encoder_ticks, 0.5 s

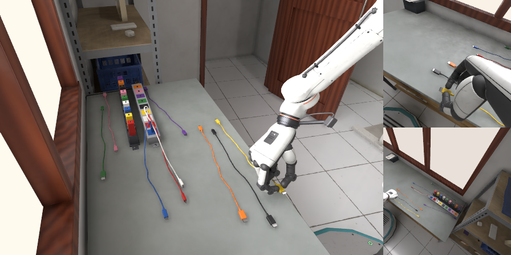R joints 49 28 123 -111 -48 97, 430 -213 37, -18 32 -93, 98 12 -15, 2, tips 24 49 156, 26 80 157, 9 64 89, -15 61 79, -31 60 72. Torso joints 566. Base. Camera 834 183 651, -25 -76 -61, -95 31 0
2607,2363,3445,786,1499,3151,2,24,49,156,26,80,157,9,64,89,-15,61,79,-31,60,72,566,0,0,2048

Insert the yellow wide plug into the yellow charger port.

2604,2409,3329,727,1357,3132,0,27,66,147,29,65,149,9,63,90,-15,62,79,-30,59,72,566,0,0,2048
